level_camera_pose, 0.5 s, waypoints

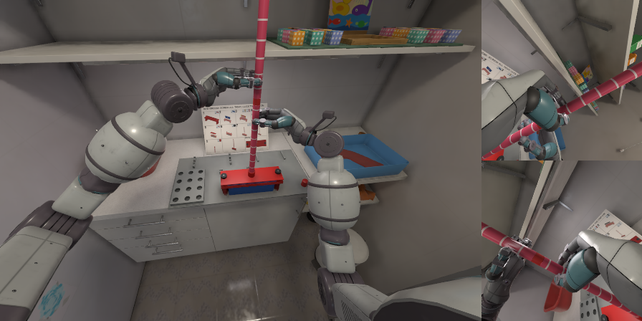R 60 277 531, -100 -1 4, 4 1 100, 18, tips 22 38 153, 31 76 154, 6 77 154. L 43 145 528, 100 1 3, 3 0 -100, 18, tips 21 -38 153, 29 -76 154, 6 -77 154. Base. Head -8 42. Camera 1551, 0 67 74, 100 0 0
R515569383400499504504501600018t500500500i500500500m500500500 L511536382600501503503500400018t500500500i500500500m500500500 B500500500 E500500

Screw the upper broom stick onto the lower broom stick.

R515570383400500503503501600004t501534487i499478491m500491497 L511537383599501484484499401004t504466487i500521492m500511496
